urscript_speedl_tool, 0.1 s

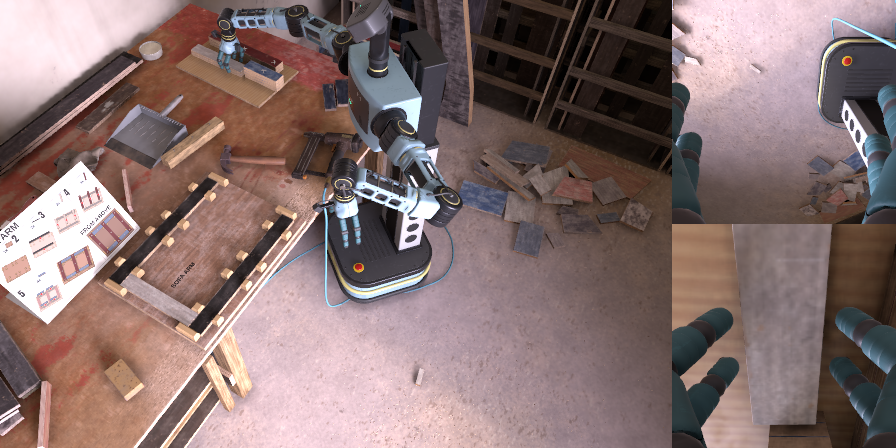R -463 1539 1971, -9 99 6, 55 0 83, 63, tips 19 -39 131, 19 40 131, -19 40 131, -19 -40 131. L 12 1339 971, 0 100 0, -32 0 95, 112, tips 19 66 131, 19 -66 131, -19 -66 131, -19 66 131. Base. Camera 2382, -1 81 59, 100 1 0

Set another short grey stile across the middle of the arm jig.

speedl(in_tool([0.000, 0.000, 0.000, 0.00, 0.00, 0.00]), a=5) # right
rq_move(165) # right
set_thumb([0.000, 0.012, 0.000]) # right
set_index([0.000, 0.000, 0.000]) # right
set_middle([0.000, 0.000, 0.000]) # right
set_ring([0.000, 0.010, 0.000]) # right
speedl(in_tool([0.000, 0.000, 0.000, 0.00, 0.00, 0.00]), a=5) # left
rq_move(0) # left
set_thumb([0.000, 0.000, 0.000]) # left
set_index([0.000, 0.000, 0.000]) # left
set_middle([0.000, 0.000, 0.000]) # left
set_ring([0.000, 0.000, 0.000]) # left
set_base([0.000, 0.000, 0.00])
